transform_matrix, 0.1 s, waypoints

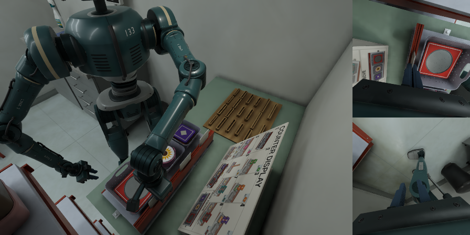R 114 -315 565, -7 41 -91, -100 2 8, 30. L 537 -53 940, 1 -1 -100, -91 -42 0, 1. Base. Camera 765 -77 1509, -64 30 -71, 45 89 -3
right matrix: -0.053 -0.996 -0.067 0.114 -0.914 0.022 0.405 -0.315 -0.402 0.083 -0.912 0.565; gripper: 0.030
left matrix: 0.420 -0.908 0.007 0.537 -0.908 -0.420 -0.006 -0.053 0.008 -0.004 -1.000 0.940; gripper: 0.001
base: 0.000 0.000 0.000

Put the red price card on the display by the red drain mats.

left matrix: 0.420 -0.907 0.008 0.537 -0.907 -0.420 -0.008 -0.053 0.010 -0.004 -1.000 0.937; gripper: 0.047
